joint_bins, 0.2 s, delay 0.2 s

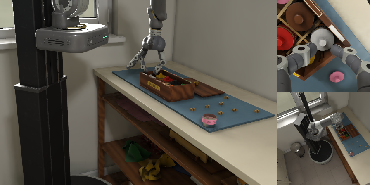R joints -7 49 52 125 -73 48 -93, 313 332 101, -6 -1 -100, -100 -4 6, 24, tips 0 -24 176, 30 110 169, 0 23 177, -30 108 169. Torso joints 885. Base. Camera 737 -1137 516, -30 90 -33, 94 33 4

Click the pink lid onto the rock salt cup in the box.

104 127 122 116 136 128 192 43 128 128 128 128 130 126 128 128 128 128 130 126 128 128 128 128
